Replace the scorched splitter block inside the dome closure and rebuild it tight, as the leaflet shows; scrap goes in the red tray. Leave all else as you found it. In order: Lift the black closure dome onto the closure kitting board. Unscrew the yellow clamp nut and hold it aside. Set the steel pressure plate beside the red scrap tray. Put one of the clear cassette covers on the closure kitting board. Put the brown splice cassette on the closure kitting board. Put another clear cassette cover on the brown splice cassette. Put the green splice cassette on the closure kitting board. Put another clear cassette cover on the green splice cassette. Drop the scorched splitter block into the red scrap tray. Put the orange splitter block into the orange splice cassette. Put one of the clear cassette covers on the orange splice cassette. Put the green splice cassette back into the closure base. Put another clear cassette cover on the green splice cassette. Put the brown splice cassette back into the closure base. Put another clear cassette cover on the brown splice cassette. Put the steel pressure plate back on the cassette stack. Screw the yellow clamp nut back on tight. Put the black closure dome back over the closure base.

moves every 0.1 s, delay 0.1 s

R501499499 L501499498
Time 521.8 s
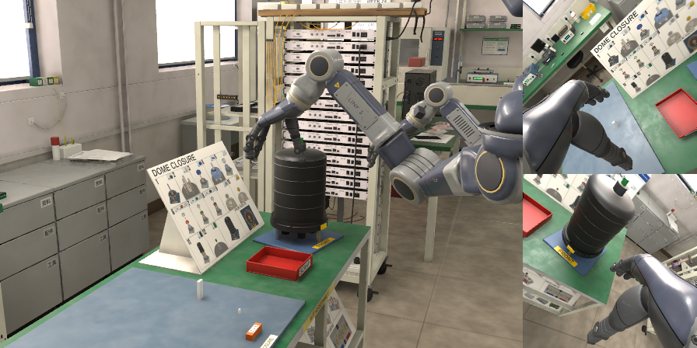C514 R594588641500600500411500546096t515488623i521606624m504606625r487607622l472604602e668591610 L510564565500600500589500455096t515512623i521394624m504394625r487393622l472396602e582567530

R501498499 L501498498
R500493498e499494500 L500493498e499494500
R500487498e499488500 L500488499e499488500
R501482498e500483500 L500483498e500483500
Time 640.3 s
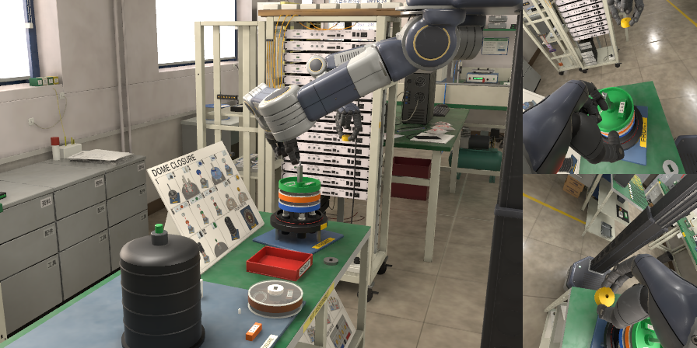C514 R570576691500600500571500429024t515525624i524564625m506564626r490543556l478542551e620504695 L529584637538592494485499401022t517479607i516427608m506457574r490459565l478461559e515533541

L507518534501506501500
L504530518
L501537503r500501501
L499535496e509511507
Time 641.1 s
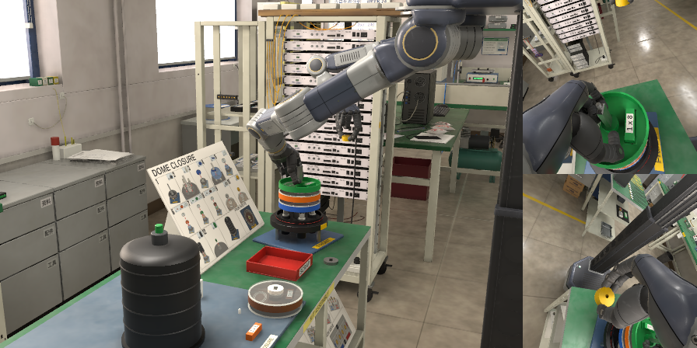C514 R570576691500600500571500429024t515525624i524564625m506564626r490543556l478542551e620504695 L531605649537593492478500403022t517479607i516427608m506457574r490460566l478461559e524540556

hold
hold
hold
hold
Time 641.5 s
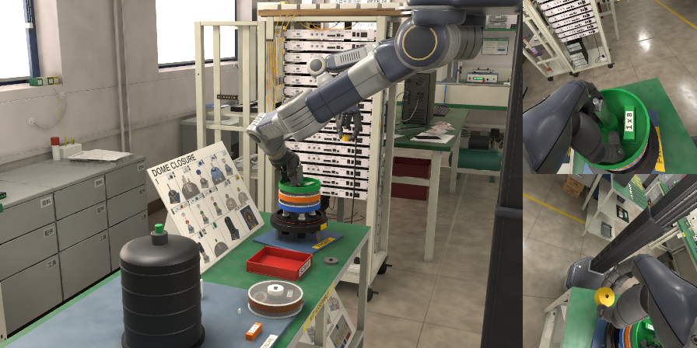C514 R570576691500600500571500429024t515525624i524564625m506564626r490543556l478542551e620504695 L531606649537593491478500403022t517479607i516427608m506457574r490460566l478461559e525540556

hold
L501499498
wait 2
Lt501495500i501505500
hold
Li501505500
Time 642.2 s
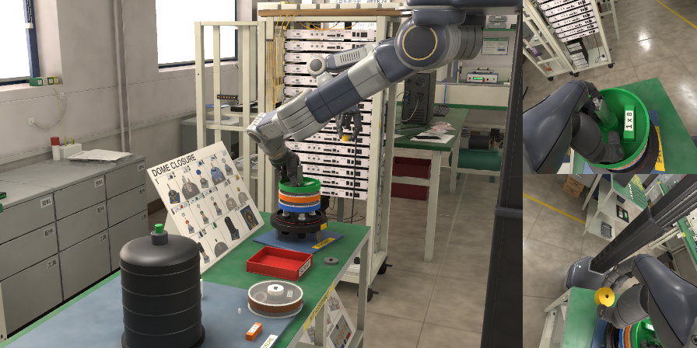C514 R570576691500600500571500429024t515525624i524564625m506564626r490543556l478542551e620504695 L531606649537593491478500403019t517477607i517430608m506457574r490460566l478461559e524540556

Lt500498500i501505500
Lt500498500i501505500
Lt500502499i500501499
Lt500499499i500503498m500500499r500499499l501500499
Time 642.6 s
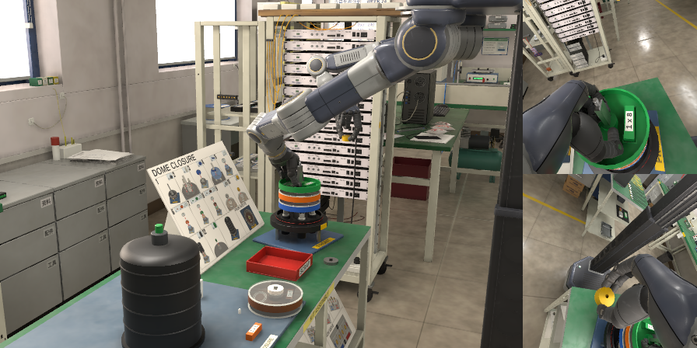C514 R570576691500600500571500429024t515525624i524564625m506564626r490543556l478542551e620504695 L531606649537593491478500403014t517475607i518435608m506457574r490460566l478461559e524540556

Lt500494498i501506497m500500497r500500497l501500497
Rt501512497i498492498m500495498 L500498498t500492497i501509496
L500492498m500500497r500500497l501500497
L500484498t501491497i502511496m500500497r500500497
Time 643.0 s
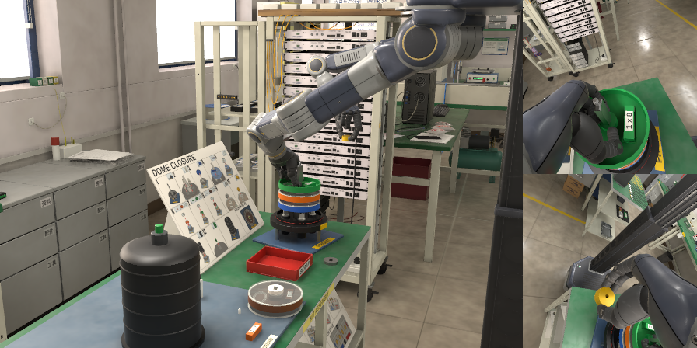C514 R570576691500600500571500429024t515525624i524564626m506564626r490543556l478542551e620504695 L531605649537593491478500403013t517473606i517435608m506457571r490460563l479461556e524540556

L501476498t500493498i501510497m500500497r500500497l500500498
L501469498t500496498i501507497m500500497r500500497l500500498
L500461498t500497498i501506497m500500497r500499497l500500498e488484495
Rt501513497 L500458495m500500497l500499498e487482492
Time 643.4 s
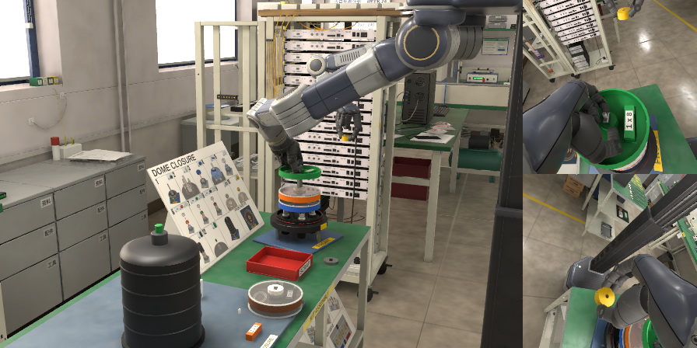C514 R570576691500600500571500429024t515525624i524564626m506564626r490543556l478542551e620504695 L531592649536593492478500403013t518473607i517435608m506457567r490460559l479460554e520535553

Rm500495498 L497466480500497500500r500499498e486490476
Rt501514497 L494479463500494500500i501507497m500499498r500499498l500499499e487499458
Rt501514496i499491497m500494498 L492492452500493499500t499497498l500499499e492506448
Rt501515496 L491502447500493499500t499495498i501508496r500499499l500499499e498510446
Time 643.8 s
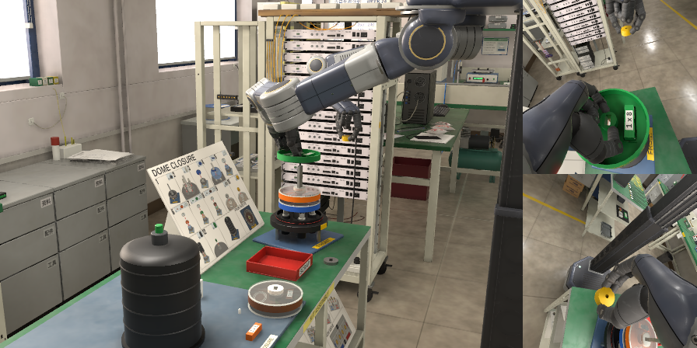C514 R570576691500600500571500429024t515525624i524564626m507564626r490543556l478542551e620504695 L528582636537593495485500401013t518473607i517435608m506456564r490459557l478459552e514534536

L492510447500493500500i502509496m500499499r500499499l500499499e505513447
L492516449500493500500t500493497i502510495r500499499e511515450
Rt502516496 L492521451499493499500i502511495r499499499e516516454
L492524452499494499500t500492497e520516457
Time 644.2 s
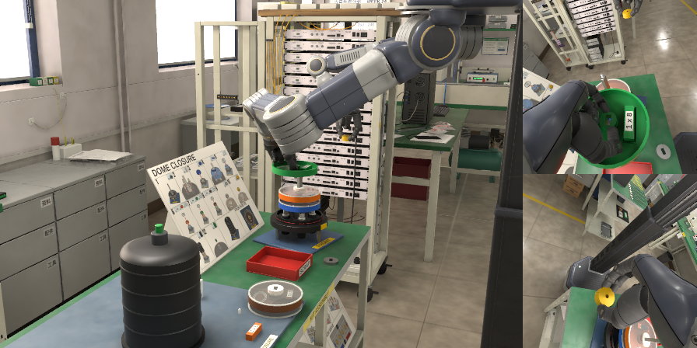C514 R570576691500600500571500429024t515525624i524564625m507564626r490543556l478542551e620504695 L524589613537593499497500400013t517473607i518435608m506455563r490458556l478458551e519540512

Ri498491497m499493497 L492525453500494500500e523514460
L491526452500494500500t500492496r500499500e526512463
Rt501517495i498490497 L492526452499493500500e528511466
L492526453499493500500e530510469
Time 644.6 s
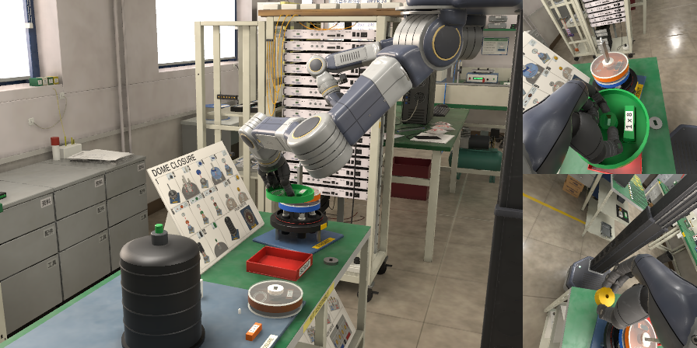C514 R570576691500600500571500429024t515525624i523564625m506564625r490543556l478542551e620504695 L520600592537593503507500400013t517473607i517435608m506455563r490457556l478458551e531546494

L492526453500494500500e530509473
L492526453500494500500e530507476
L492526453499493500500e529505480
L492525454499493500500e527504484
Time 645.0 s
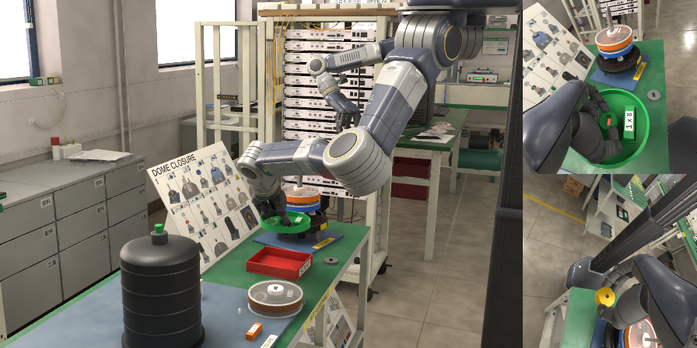C514 R570576691500600500571500429024t515525624i523564625m506564625r490543556l478542551e619504695 L516612572537593507518500402013t517473607i517435608m506455563r490457556l478458551e545550482

L492525454500493500500e525504487
L492525455500494500500
L493521461499495500500
L496516470499496500500
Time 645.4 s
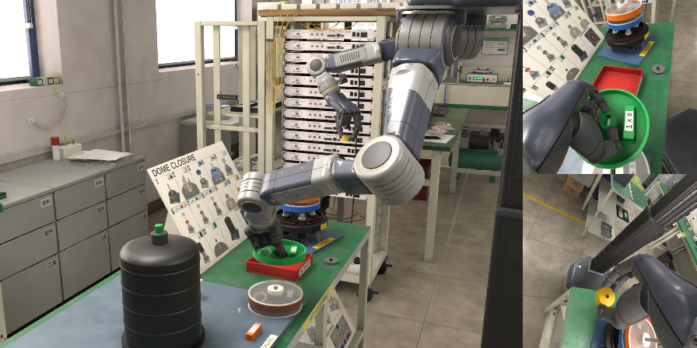C514 R570576691500600500571500429024t515525624i523564625m506564625r490543556l478542551e619504695 L512623553536593510527500404013t517473607i517435608m506455563r490457556l478458551e556552478

L498508484
L500502495
hold
hold
hold
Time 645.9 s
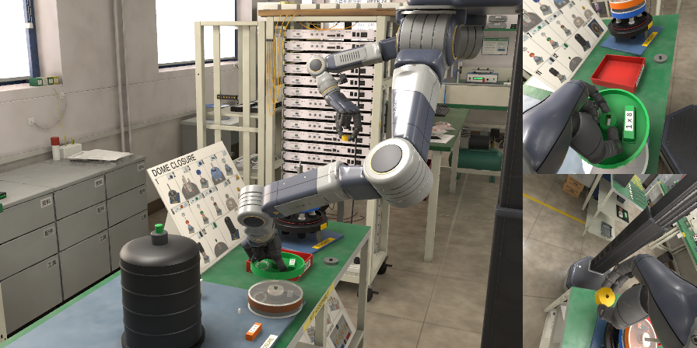C514 R570576691500600500571500429024t515525624i523564625m506564625r490543556l478542551e619504695 L511626549536593511529500404013t517473607i517435608m506455563r490457556l478458551e558552477

hold
hold
L501500500
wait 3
L499504491
L498509482500500499500
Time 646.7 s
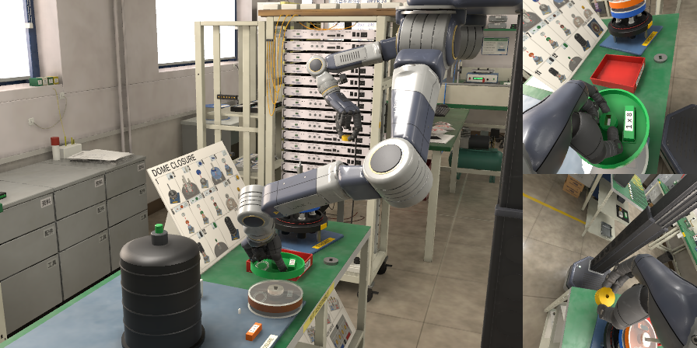C514 R570576691500600500571500429024t515525624i523564625m506564625r490543556l478542551e619504695 L511626549536593511529500404013t517473607i517435608m506455563r490457556l478458551e558553477

L498513482
L498515487
L499514493e495502504
L501511498
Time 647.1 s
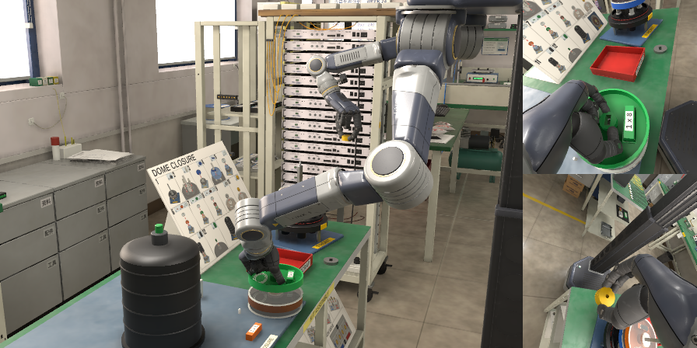C514 R570576691500600500571500429024t515525624i523564625m506564625r490543556l478542551e619504695 L510632542537592511529499404013t517473607i517435608m506455563r490457556l478458551e557554479

L501505499
L501501500500500500500
hold
Rt500517496
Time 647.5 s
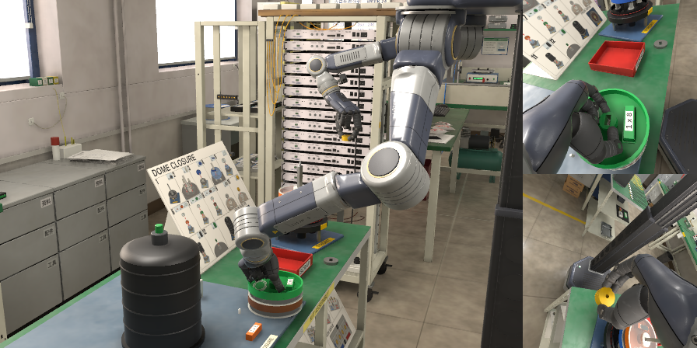C514 R570576691500600500571500429024t515525624i523564625m506564625r490543556l478542551e619504695 L510634542537592511529499404013t517473607i517435608m506455563r490457556l478458551e557554479

Lt500494497i502509496
Lt500498499i501503499
Lt500501500i500499500
Lt500503500i499498500
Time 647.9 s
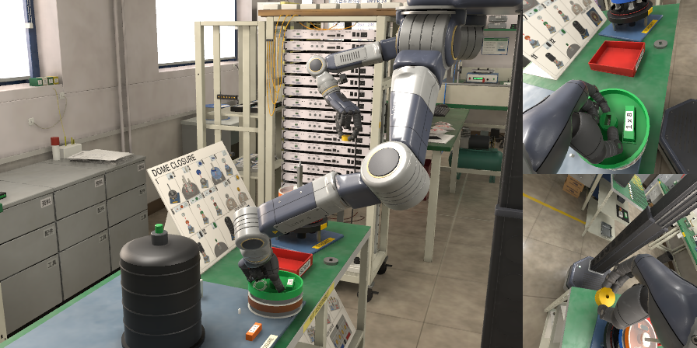C514 R570576691500600500571500429024t514525624i523564625m506564625r490543556l478542551e619504695 L510634542537592510529499404014t517473607i518434609m506455563r490457556l478458551e557554479

Lt499504500i499497500
Lt499504500i499496500
Lt499507500i499491499m500501505r500502503l501502502
Lm500502507r500501503l500501503
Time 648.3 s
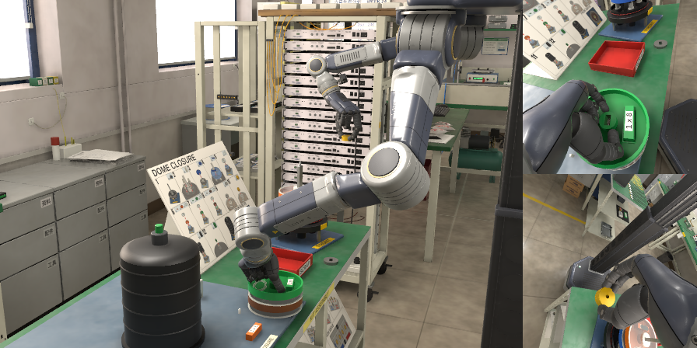C514 R570576691500600500571500429024t514525624i523564625m506564625r490543556l478542551e619504695 L510634542537592510529499404022t516479607i517428608m506455564r490457557l478459552e557554479

Lt500503500m500502508r500502506l501502505
Li500499500m500500506r500500504
L501498499r500500502l500500502
L501494499m500500502r500500502l500500502
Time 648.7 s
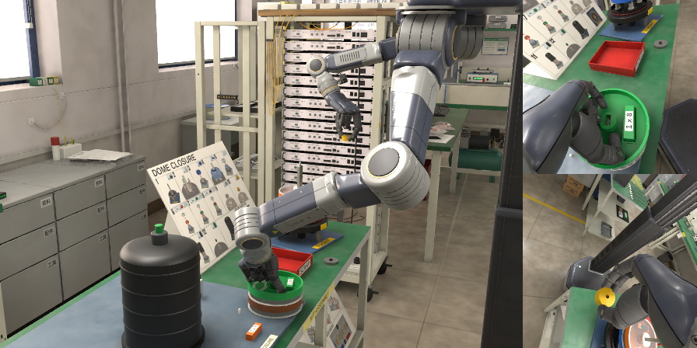C514 R570576691500600500571500429024t514525624i523564625m506564625r490543556l478542551e619504695 L510634542537592510529499404027t516482607i516424608m506456573r490459562l478460556e557554479

L501488500m500500501r500500502
L502479507500502500500m500500501r500500502
L504472516500504500500r500500502l500500502
L506472529500506500500e486492498
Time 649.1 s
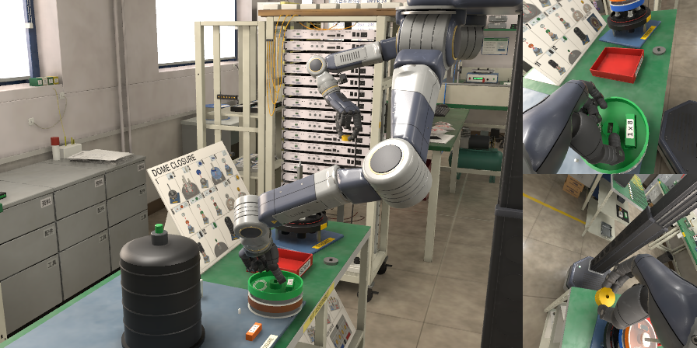C514 R570576691500600500571500429024t514525624i523564625m506564625r490543556l478542551e619504695 L510626545537592509526499404027t516482607i516424608m506456574r490459564l478461558e557552477

L508475541500506500500r500501501l501500501e480494504
L509476546501506500500r500501501e477496510
L510476547501506500500e475497513
L510477547500506500500e473497517
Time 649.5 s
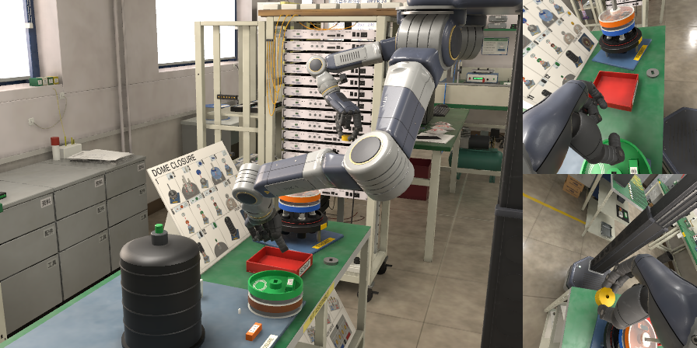C514 R570576691500600500571500429024t514525624i523564625m506564625r490543556l478542551e619504695 L514615565538592506517499401027t516482607i516424608m506456574r490460566l479461559e547549480

L510477547500506500500e472496520
L510476546501506500500e471495523
L510476546501506501500e470494526
L509476546501506501500e470493530
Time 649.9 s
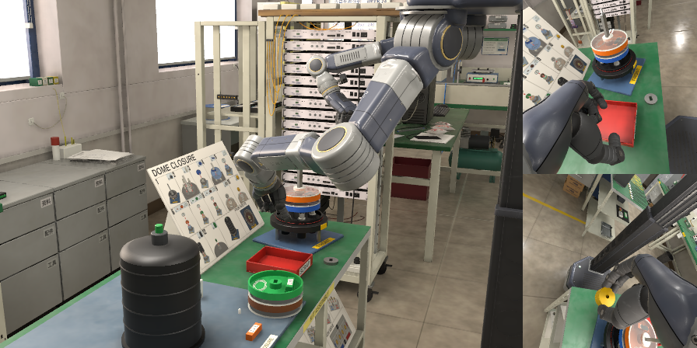C514 R570576691500600500571500429024t514525624i523564625m506564625r490543556l478542551e619504695 L518605586538592502507499400027t516482607i516424608m506456574r490460566l479461559e534547490

Rt502517495 L510476546501506500500e471492535
L510477546500506500500e473490538
L510477546500506500500e475489541
L509476546501505500500e478488542
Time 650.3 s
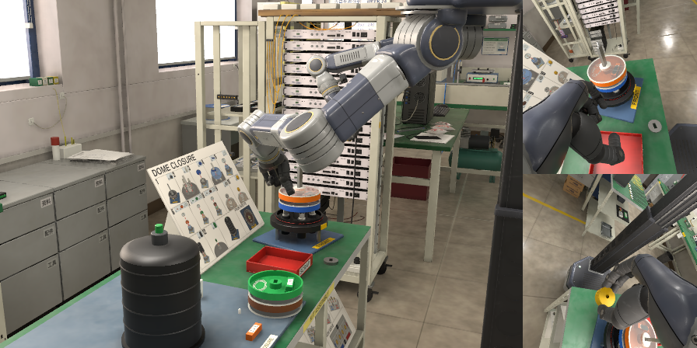C514 R570576691500600500571500429024t514525624i523564625m506564625r490543556l478542551e619504695 L523594607538592498497499400027t516482607i516424608m506456574r490460566l479461559e521542507

L509476546501505501500e481487544
L510479547501506501500e485486548
L510482548501506500500e489486551
L510486549501506500500e495487553
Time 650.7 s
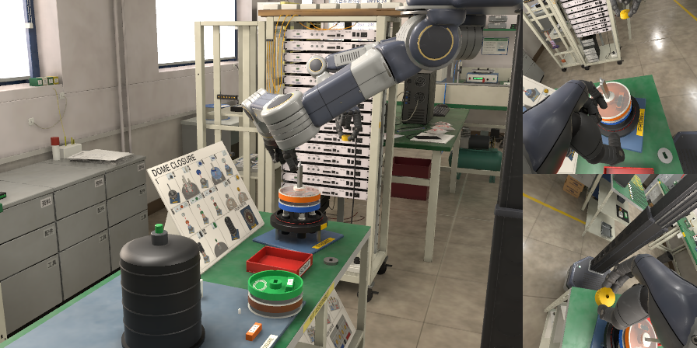C514 R570576691500600500571500429024t514525624i523564625m506564625r490543556l478542551e620504695 L527585628538593495488500401027t516482607i516424608m506456574r490460566l479461559e515536528

L510493548501506500500e502490555
L510505543501506501500e509495552
L508518534501506501500e514500545
L504529518e515508528
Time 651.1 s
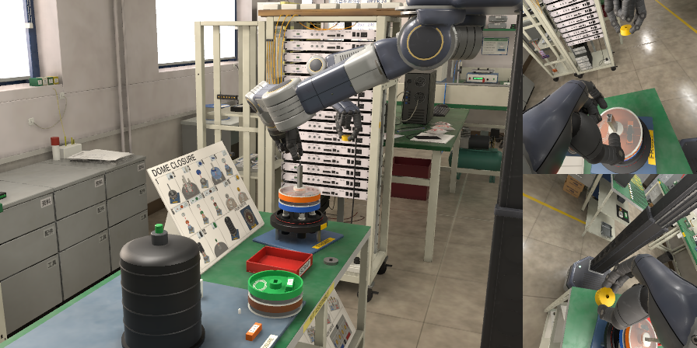C514 R570576692500600500571500429024t514525624i523564625m506564625r490543556l478542551e620504695 L531587648537593491478500402027t516482607i516424608m506456574r490460566l479461559e518533551

L501535503e512513514
L500535497
L500530496
L500525498
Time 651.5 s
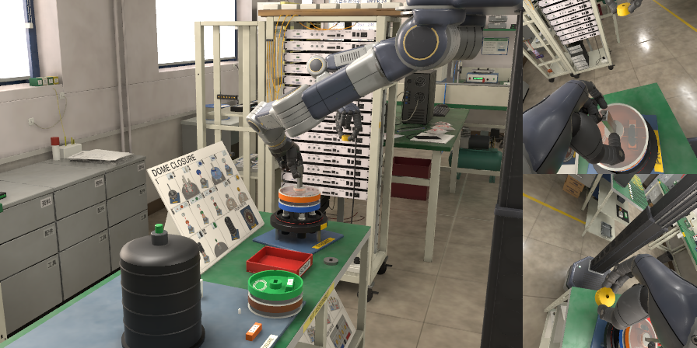C514 R570576691500600500571500429024t514525624i523564625m506564625r490543556l478542551e620504695 L531602649537593492478500403027t516482607i516424608m506456574r490460566l479461559e523539555

L500520499
L501515498
L501510498
L501505498
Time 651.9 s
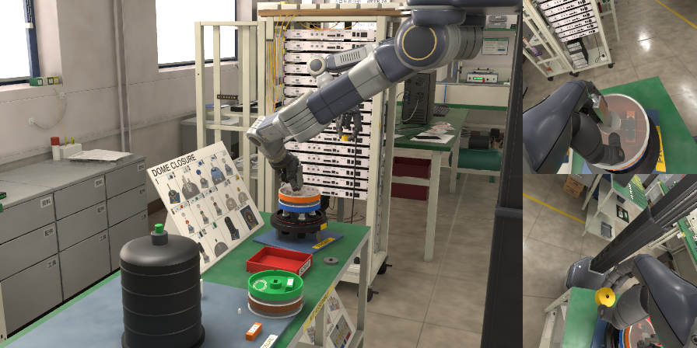C514 R570576692500600500571500429024t514525624i523564625m506564625r490543556l478542551e620504695 L531609649537593492478500403027t516482607i516424608m506456574r490460566l479461559e526541557

hold
hold
hold
Lt500496500i500504500
Lt500495500i500505500
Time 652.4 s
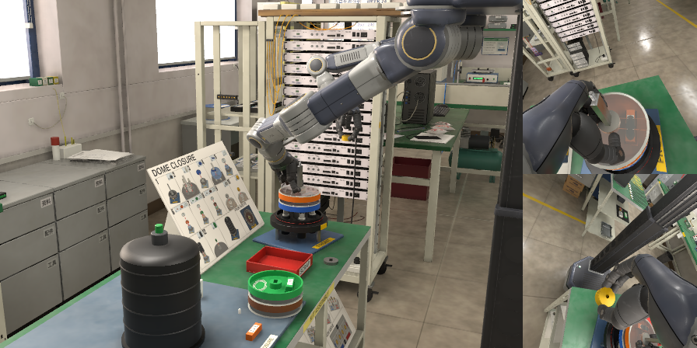C514 R570576691500600500571500429024t514525624i523564625m506564625r490543556l478542551e620504695 L531609649536593492478500402027t517482607i516424608m506456574r490460566l479461559e526541557

Li500505500
Li501505500
Lt499503500i500505500
Lt499502500i500501500
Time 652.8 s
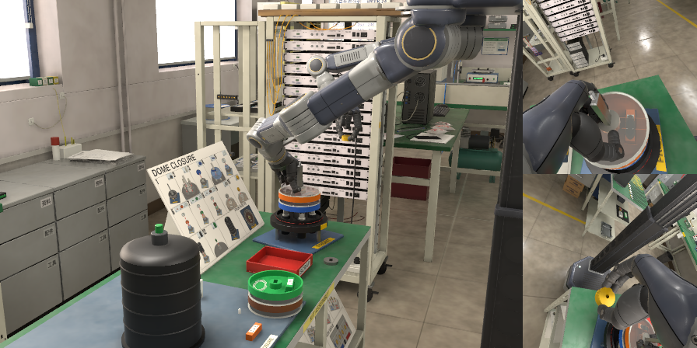C514 R570576691500600500571500429024t514525624i523564625m506564625r490543556l478542551e620504695 L531609649536593492478500402020t517478607i517430608m506456574r490460566l479461559e526541557

Lt500498499i501502499m500500498r500500498l500500499
Lt501494499i501504498m500500497r500500497l500500497
L500498498t500493499i501505498m500500497r500500497
L500491498t500493499i501507498m500500497r500500497l501500497
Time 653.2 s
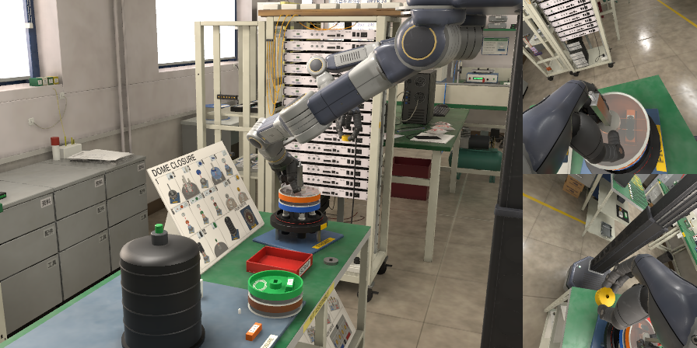C514 R570576691500600500571500429024t514525624i523564625m506564625r490543556l478542551e620504695 L531610649536593492478500402019t517478606i517431607m506456572r490460564l479461557e526541557

L501482499t500495499i500505499m500500497r500500497
Rt503517496 L501472499500500500500t500498499i500504499m500500497r500500497l501499498e489488495
L501463498m500500497r500499497l500500498
L500455498t500497499m500500497l500499498
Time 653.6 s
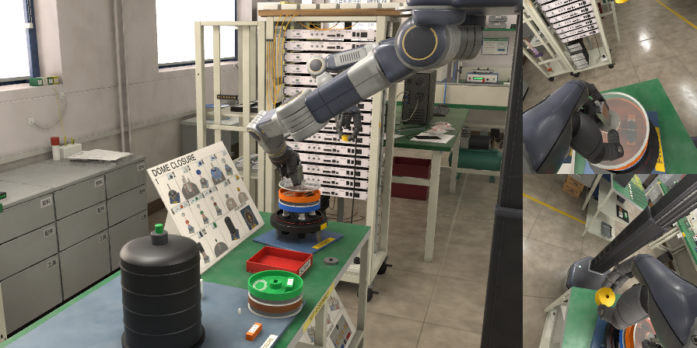C514 R570576691500600500571500429024t515525624i523564625m506564625r490543556l478542551e620504695 L531601649536593492478500403019t517477607i517431608m506456568r490460560l479460555e521537554

L500452496r500499499
L497463481500497500500m500499498r500499499l500499499e485488477
L494478464500494500500e485496459
L492492452500493499500e491505449
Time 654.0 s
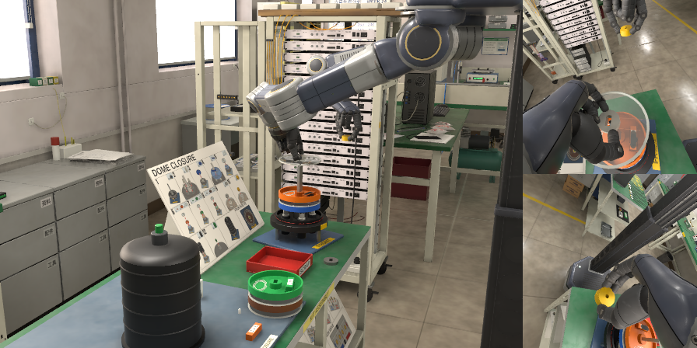C514 R571576692500600500571500429024t515525624i523564625m506564625r490543556l478542551e620504695 L530583644536593493481500402019t517477607i517431608m506456565r490459558l479459553e515532542

L492502447500493499500i501505498r499499499e498511446
L491509447500493500500t501496498i501506498m500500499l500500499e504513447
L492514449500494500500t501495498r500499498e510514450
L492519451500494499500i501507498m500500499e515514454
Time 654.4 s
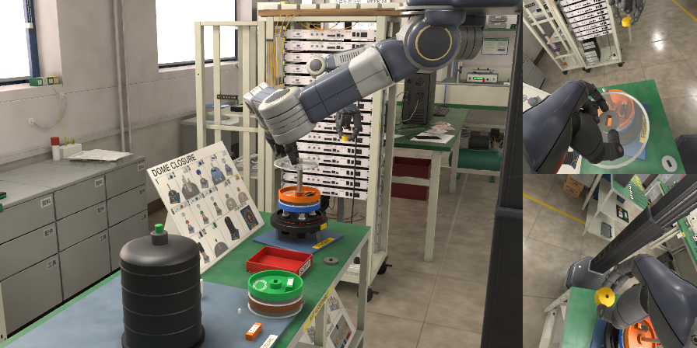C514 R570576691500600500571500429024t515525624i523564625m506564625r490543556l478542551e620504695 L525585622537593498492501400019t517477607i517431608m506455564r490458557l478459552e516538518

L492522452499494499500t500494498i501508497m500500499l500499499
L492523453499494500500
Rt501517496m500494498 L492524453500493500500e525512462
L492524452500493500500
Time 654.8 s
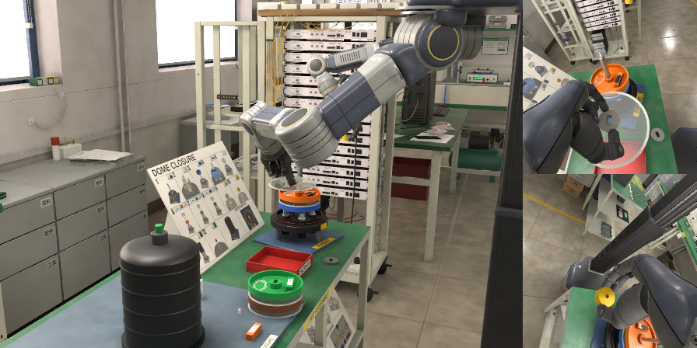C514 R570576691500600500571500429024t515525624i523564625m506564625r490543556l478542551e620504695 L521595601537593502502501400019t517477607i517431608m506455563r490457556l478458551e527544498

L492523452500494500500
L492523453499494500500
L492524453499494500500e528505475
L492524453500494500500e527503478
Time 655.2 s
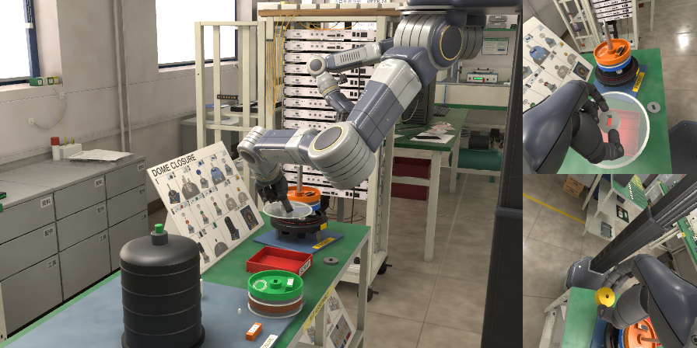C514 R570576691500600500571500429024t515525624i523564625m506564625r490543556l478542551e620504695 L517606580537593506513501401019t517477607i517431608m506455563r490457556l478458551e541549484

L491524453500493500500i501507498e528503481
L492523453499493500500t500497498i501505498
L493522454499494500500t500498499i501504499m500500501r500500501l501501501
L494519461500495500500m500500502
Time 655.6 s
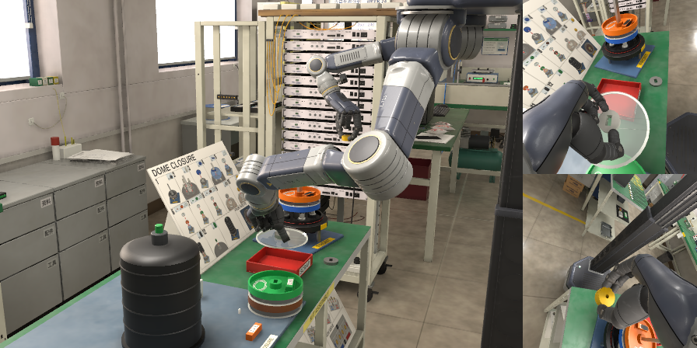C514 R570576691500600500571500429024t515525624i523564625m506564625r490543556l478542551e619504695 L513616560536593509524501403019t517477607i517431608m506455563r490457556l478458551e554550477

L495515471500496500500r500500502l501501502
L497508484
Lm500500501
hold
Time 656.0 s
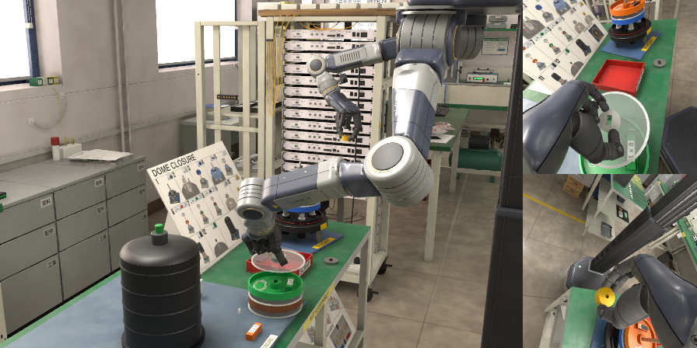C514 R570576691500600500571500429024t515525624i523564625m506564625r490543556l478542551e619504695 L511622549536593511528501404019t517477607i517431608m506455565r490458558l479459553e557551476

hold
L500502493499498500500
L498506486498497499500e500498497
Rt500517495 L498509483498497499500e500498498
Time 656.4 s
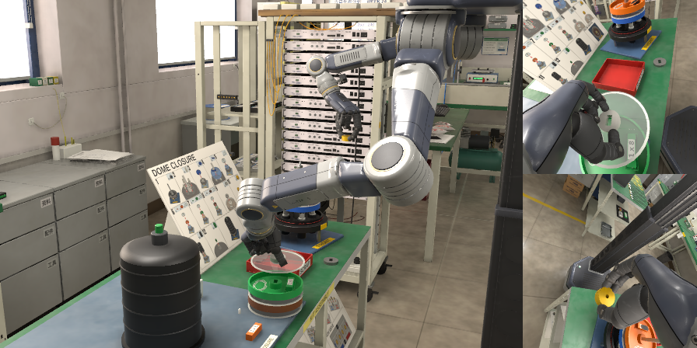C514 R570576691500600500571500429024t515525624i523564625m506564625r490543556l478542551e619504695 L511623548536593511530500405019t517477607i517431608m506455566r490457558l479459553e558551475

L498511485499498499500e501500500
L499512490
L500512495499500500500
L501510498
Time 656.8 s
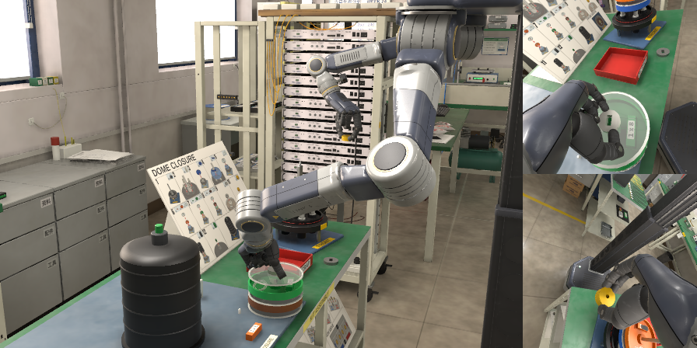C514 R570576691500600500571500429024t514525624i523564625m506564626r490543556l478542551e619504695 L510628542537592510532498405019t517477607i517431608m506455566r490457558l479459553e558552476

L501507499
hold
hold
hold
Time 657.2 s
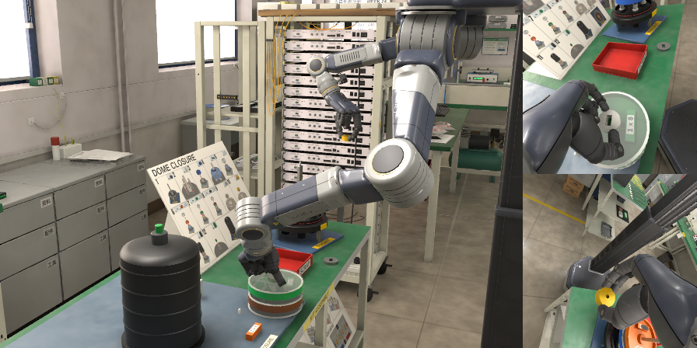C514 R570576691500600500571500429024t514525624i523564625m506564626r490543556l478542551e619504695 L510631542537593510532497405019t517477607i517431608m506455566r490457558l479459553e558553477

Lt500499499i500502499
L501500500t500501500i500501500
Lt500502500i500499500
Rt502517496 Lt500503500i500497500
Lt500504500i500496500
Lt499504500i499494500m500501502r500501502l500500502
Lt499502500i499494500m500501505l500501504
